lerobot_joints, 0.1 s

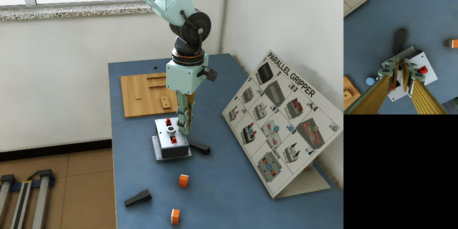R joints -15 42 94 0 44 54, 826 215 95, 0 0 -100, -62 -78 0, 8. Torso joints 22. Camera 628 -513 710, 16 78 -60, 98 -20 1
{"j1.pos": -15.2, "j2.pos": 42.0, "j3.pos": 94.4, "j4.pos": -0.3, "j5.pos": 43.8, "j6.pos": 53.8, "grip.pos": 5, "t1.pos": 22.2}

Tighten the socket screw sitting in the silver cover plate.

{"j1.pos": -15.2, "j2.pos": 42.0, "j3.pos": 94.5, "j4.pos": 0.0, "j5.pos": 43.6, "j6.pos": 53.5, "grip.pos": 11, "t1.pos": 22.2}
